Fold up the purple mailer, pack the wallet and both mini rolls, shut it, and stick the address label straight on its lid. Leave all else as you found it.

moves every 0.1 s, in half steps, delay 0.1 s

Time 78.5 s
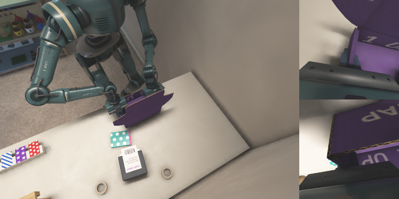C561 R469724337525587457587500550009e388656336 L520724364526586455413501450010e505690462

hold
hold
R526510515e529516502 L529532516
R555506530e559530504 L556522532
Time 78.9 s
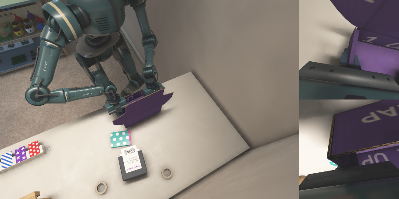C561 R469724337525587457587500550009e388656336 L520724364526586456413500450010e505690462

R578502542 L578510542
R575496541 L575500541
R560494530 L559492533
R540494521 L540490521
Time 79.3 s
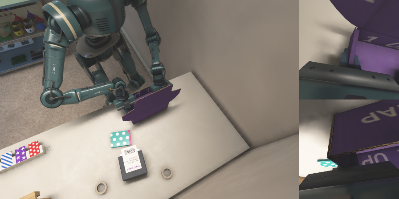C561 R481724344524587457587500549010e401662337 L532724371525587457413501451010e512690469

R521496513 L520492511
L508494503
hold
R500502500 L500498500
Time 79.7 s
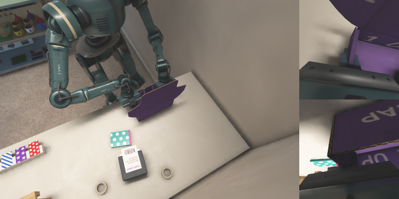C561 R486722347526586455587500550009e406665339 L537723374526586456413500450009e515689472

hold
hold
R497504499
hold
R497504499
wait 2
R497502499
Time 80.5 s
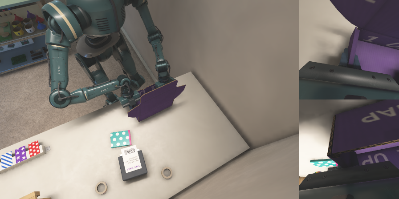C561 R486723347526586456587499550009e406665339 L537723374526586456413501450009e515689472

R497502499500500500513 L500500500499500503513
R497504499 L499502498
R496482506500500500515 L497492503
R489438520e503482488 L493472510
R485402526e504472480 L491456515
